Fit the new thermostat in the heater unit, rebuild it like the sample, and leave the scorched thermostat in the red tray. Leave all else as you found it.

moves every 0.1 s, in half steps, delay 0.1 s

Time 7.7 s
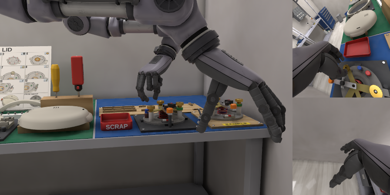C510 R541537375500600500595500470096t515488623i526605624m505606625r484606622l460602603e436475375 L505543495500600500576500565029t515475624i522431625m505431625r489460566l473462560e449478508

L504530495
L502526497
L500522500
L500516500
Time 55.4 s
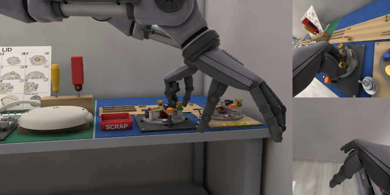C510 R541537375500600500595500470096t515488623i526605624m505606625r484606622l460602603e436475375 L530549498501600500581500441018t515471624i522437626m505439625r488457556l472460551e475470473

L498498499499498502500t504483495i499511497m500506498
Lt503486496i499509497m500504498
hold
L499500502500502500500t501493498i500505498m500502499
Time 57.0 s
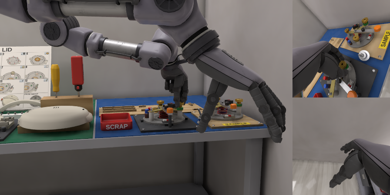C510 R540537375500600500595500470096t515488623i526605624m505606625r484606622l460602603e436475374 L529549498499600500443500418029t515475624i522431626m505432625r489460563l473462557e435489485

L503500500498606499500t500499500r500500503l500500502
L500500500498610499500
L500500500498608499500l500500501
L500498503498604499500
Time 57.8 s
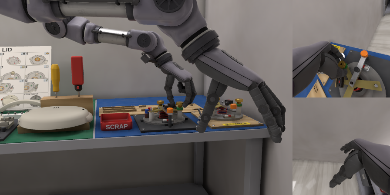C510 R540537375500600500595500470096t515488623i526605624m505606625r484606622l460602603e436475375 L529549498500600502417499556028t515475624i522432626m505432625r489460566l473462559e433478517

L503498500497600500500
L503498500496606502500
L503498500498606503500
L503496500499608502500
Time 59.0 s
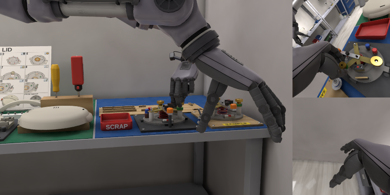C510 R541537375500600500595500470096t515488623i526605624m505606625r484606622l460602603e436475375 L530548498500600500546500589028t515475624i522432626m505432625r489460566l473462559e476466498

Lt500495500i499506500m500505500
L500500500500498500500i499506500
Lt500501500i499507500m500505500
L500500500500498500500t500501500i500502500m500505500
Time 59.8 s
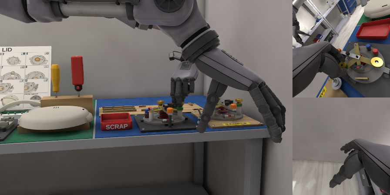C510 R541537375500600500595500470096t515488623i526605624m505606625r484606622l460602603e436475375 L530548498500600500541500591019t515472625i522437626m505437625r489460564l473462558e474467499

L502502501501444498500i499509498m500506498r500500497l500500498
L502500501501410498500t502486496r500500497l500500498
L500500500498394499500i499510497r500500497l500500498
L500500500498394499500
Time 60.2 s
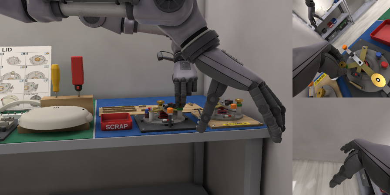C510 R540537375500600500595500470096t515488623i526605624m505606625r484606622l460602603e436475374 L530549498499600501484499599019t514471624i522437626m505437625r489460560l473462555e454473513

L500500500498394499500r500499497l500499498
L499500502500396497500
L499500502500398497500
L499500502500402497500t503487496m500507497r500499498l500499498
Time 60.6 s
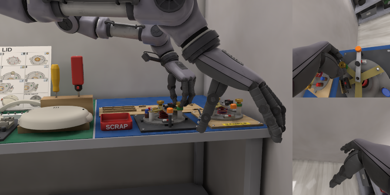C510 R541537374500600500595500470096t515488623i526605624m505606625r484606622l460602603e436475374 L530548498499600500420499560019t514471624i522438626m505437625r488459558l473461553e434477518

L500500500501398498500
L500500500501396498500
L499500502501398498500
L499500502503392500500
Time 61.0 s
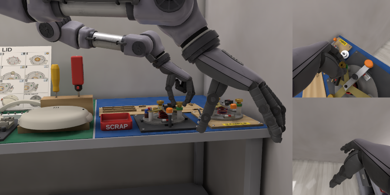C510 R541537375500600500595500470096t515488623i526605624m505606625r484606622l460602603e436475375 L530548498500600498401499487018t515471624i522437626m505437625r488458556l472461552e426485504

L500500500504392501500
L500500500504392501500
L499500502503392500500
L499500502502390501500
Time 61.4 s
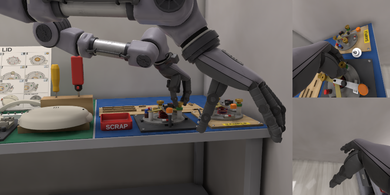C510 R541537375500600500595500470096t515488623i526605624m505606625r484606622l460602603e436475375 L530549498501600499440499420019t515471624i522437626m505437625r488458556l472461552e433489487

L498498499502390501500
L498498499502392501500
L498500499500392503500
L500498500500390503500
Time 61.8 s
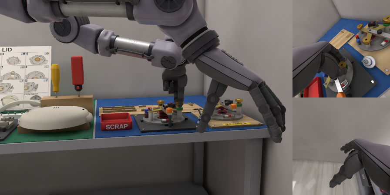C510 R541537375500600500595500470096t515488623i526605624m505606625r484606622l460602603e436475375 L530549498501600499518499402019t515471624i522438626m505438625r488458556l472461552e453484476

L498498499500392503500
L498500499500394503500
L498498499499420502500
L498498499499462502500
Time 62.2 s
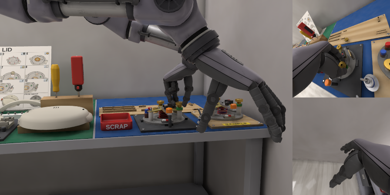C510 R541537375500600500595500470096t515488623i526605624m505606625r484606622l460602603e436475375 L530548498500600500579500439019t515471624i522438626m505438625r488458556l472461552e474471473

hold
hold
L500498500500502500500t501487497i499508498m500505498r500499500l500499499
L500500500500504500500t500494499i500504499m500502499
L500500500500506500500t500500499i500500499m500500499r500501500l500501500
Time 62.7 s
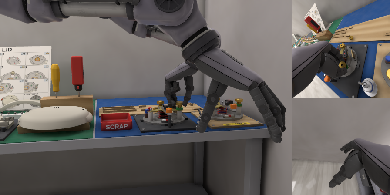C510 R541537375500600500595500470096t515488623i526605624m505606625r484606622l460602603e436475375 L530548498500600500582500442019t515472624i522438626m505438625r488457556l472460551e476470473

L501500498500514500500t500500499i500499500m500499500r500501500l500501501
L501500498500528500500t500501500i500499500
L500500500500560500500i500499500m500499500
L500500500500590500500t500501500i500499500m500498500
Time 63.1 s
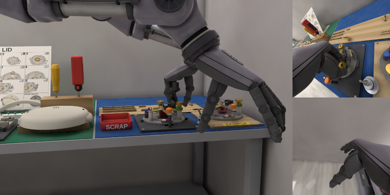C510 R541537375500600500595500470096t515488623i526605624m505606625r484606622l460602603e436475374 L530548498500600500570500429023t515474624i522436626m505436625r488458556l472461552e469476473

L498500499501604498500t500502500i500497500m500497500
L500500500501610498500i500498500
L499500502500608500500t500501500i500498500m500498500r500500502l500500501
L500500503500608500500i500498500r500501505l500501504
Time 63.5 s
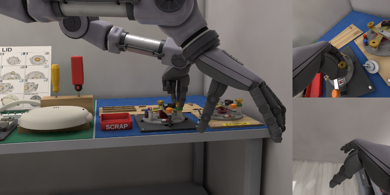C510 R540537374500600500595500470096t515488623i526605624m505606625r484606622l460602603e436475374 L530548498499600500501500400027t515475624i522433626m505433625r488458556l472461552e447487478

L499500502500608497500t500499500m500499500r500502507l500501505
L499500502500606497500r500501506l500501505
L499500502498610499500r500500505l500501504
L502500501498608499500r500500503
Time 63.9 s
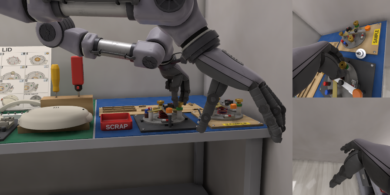C510 R540537375500600500595500470096t515488623i526605624m505606625r484606622l460602603e436475374 L529548498499600500428499431028t515475624i522432626m505432625r489460563l473462557e429489492

L502500501498606499500
L500498500498606499500
L502498501498604499500
L502498501498600499500
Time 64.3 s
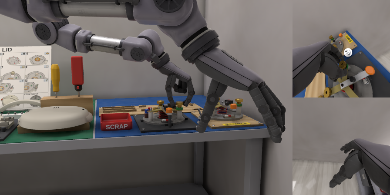C510 R540537375500600500595500470096t515488623i526605624m505606625r484606622l460602603e436475375 L529549498499600501400499504028t515474624i522431626m505432625r489460566l473463559e427483509

L502498501497598500500
L502500501497598500500
L503498502497600500500
L503498500497604500500
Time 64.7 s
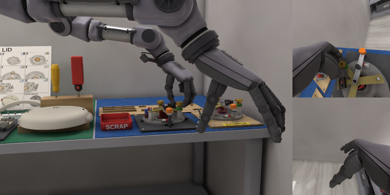C510 R541537375500600500595500470096t515488623i526605624m505606625r484606622l460602603e436475375 L529549498500600501428499569028t515474624i522431626m505432625r489460566l473463559e438476519

L503496500499610502500
L503496500499610502500
L503498500499606502500
L503498500499608504500
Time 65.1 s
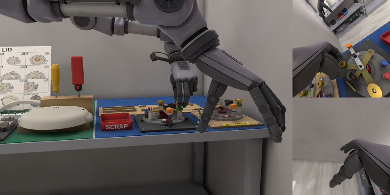C510 R540537375500600500595500470096t515488623i526605624m505606625r484606622l460602603e436475375 L530549499501600501501499600028t515474624i522431626m505432625r489460566l473463559e462472508

L500496497499580504500
L499492494499538504500
L494498501500510503500
hold
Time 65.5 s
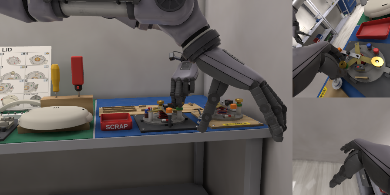C510 R540537375500600500595500470096t515488623i526605624m505606625r484606622l460602603e436475375 L530548498500600500545500589028t515474624i522431626m505432625r489460566l473463559e475466498

Lt500501500i500502499
Lt500497500i499505499m500504500
Lt500496500i499506500m500505500
Li500504500m500505500
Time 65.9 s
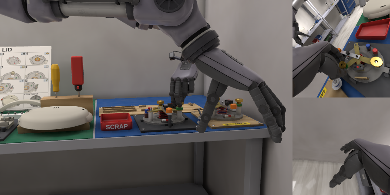C510 R540537375500600500595500470096t515488623i526605624m505606625r484606622l460602603e436475375 L529548498500600500545500589022t515472624i522435625m505435625r489460566l473463559e475466498

L500500500500498500500t500497500i500498500m500502500
Li500502499m500501499
L502500501500498500500t500493498i500505499m500503498r500500498l500500498
L500500500500492500500t501492498m500504498r500500497
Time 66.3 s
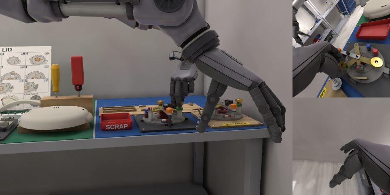C510 R540537375500600500595500470096t515488623i526605624m505606625r484606622l460602603e436475375 L529548498500600500544500590020t515471624i522435625m505436625r489460565l473463559e475466498

L500500500500484500500r500500497l500500497
L502502501501458498500i500505499m500505499r500500497
L502502501501420498500t501492498r500500497l500500498
L499500502500398500500i500506499r500500497l500500498
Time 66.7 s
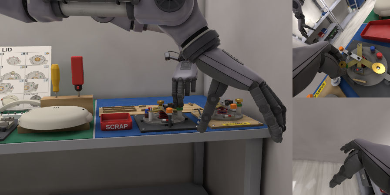C510 R541537374500600500595500470096t515488623i526605624m505606625r484606622l460602603e436475374 L530548498500600501512499599019t515470624i522436625m505436625r489460561l473463556e463471507

L497500500498394499500t501490497i499507498m500505498r500499497l500500498
L498500499498392499500t501489497m500506498r500499497l500499498
L498502499498394499500l500499498
L500500500500396497500t502488497r500499498l500499498
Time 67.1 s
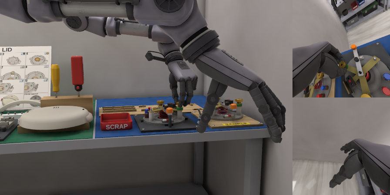C510 R541537375500600500595500470096t515488623i526605624m505606625r484606622l460602603e436475374 L530548498498600501438498579019t514471624i522437625m505437625r488459557l473462553e441475519

L498500499500398497500
L498500499500398497500
L498500499500396497500r500499499l500499499
L498500499501398498500
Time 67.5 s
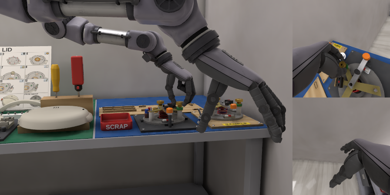C510 R541537375500600500595500470096t515488623i526605624m505606625r484606622l460602603e436475374 L530548498499600499401499515019t514470624i522436625m505436625r488458556l473461552e427483511

L500500500501394498500
L500500500503392500500
L500500500503388500500
L500500500503390500500
